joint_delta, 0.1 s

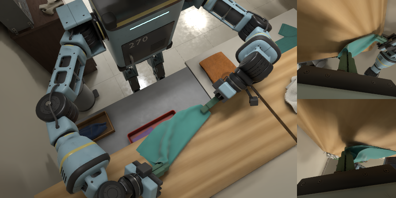R joints 108 37 -90 52 142 -83 68, 602 -213 416, -2 78 -62, -81 -38 -45, 2. L joints 85 29 -55 95 97 -71 73, 502 13 410, 7 -77 -63, 20 -61 77, 2. Torso joints 500. Base. Camera 610 -234 1045, -35 13 -93, 47 88 -6

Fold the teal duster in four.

R500500500500500500500501 L500500500500500500500516 B500500500
